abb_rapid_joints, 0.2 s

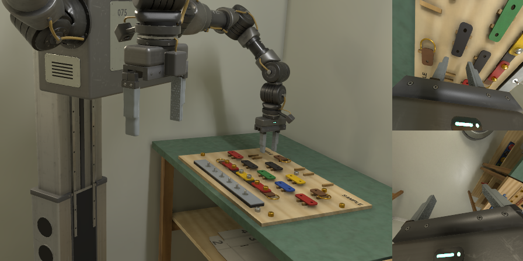R joints -37 137 35 107 -67 30 142, 485 -406 425, 0 0 -100, 0 100 0, 110. L joints 53 89 -97 97 -46 -5 -113, 265 627 78, 0 0 -100, -48 -88 0, 43. Torso joints 925. Base. Camera 941 -1050 627, -49 83 -27, 85 52 5
T_ROB_R: MoveAbsJ [-37.4,136.9,35.2,106.7,-66.6,30.2,142.0], vmax, fine, tool0;
T_ROB_R: g_MoveTo 110.0;
T_ROB_L: MoveAbsJ [53.3,89.2,-97.1,97.5,-46.4,-5.4,-112.6], vmax, fine, tool0;
T_ROB_L: g_MoveTo 42.6;
Set_torso [924.7];
Set_base [0.0,0.0,0.0];

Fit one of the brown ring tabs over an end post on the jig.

T_ROB_R: MoveAbsJ [-37.4,137.0,35.2,106.6,-66.6,30.2,141.9], vmax, fine, tool0;
T_ROB_L: MoveAbsJ [53.1,86.3,-95.9,82.8,-47.3,2.8,-121.6], vmax, fine, tool0;
